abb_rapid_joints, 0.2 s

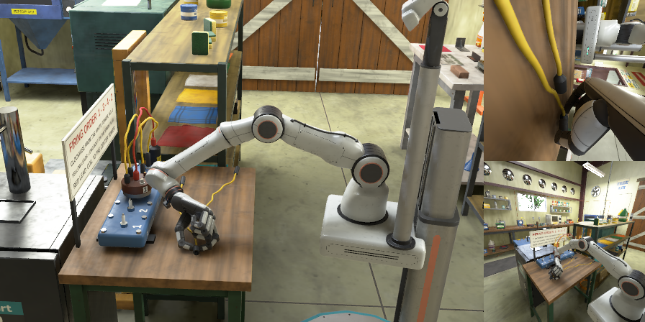R joints -9 63 63 -11 133 99, 567 266 8, -19 79 -58, -97 -23 0, 3, tips 25 48 154, 26 83 157, 9 61 92, -14 58 82, -30 58 74. Torso joints 529. Base. Camera 121 1640 1007, 20 -88 -43, -97 -23 2
MoveAbsJ [-8.8,62.7,62.8,-10.6,132.9,98.9], vmax, fine, tool0;
g_MoveTo 3.3;
Set_thumb [24.8,47.5,153.7];
Set_index [26.1,83.3,156.6];
Set_middle [9.2,61.0,92.3];
Set_ring [-13.7,57.8,82.3];
Set_little [-30.4,58.0,74.4];
Set_torso [528.9];
Set_base [0.0,0.0,0.0];

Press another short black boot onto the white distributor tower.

MoveAbsJ [-8.9,61.4,63.1,-11.4,132.6,98.8], vmax, fine, tool0;
g_MoveTo 0.0;
Set_thumb [25.8,61.5,148.2];
Set_index [28.2,68.3,149.1];
Set_middle [9.2,62.6,89.9];
Set_ring [-14.7,59.3,79.8];
Set_little [-30.4,58.7,72.9];
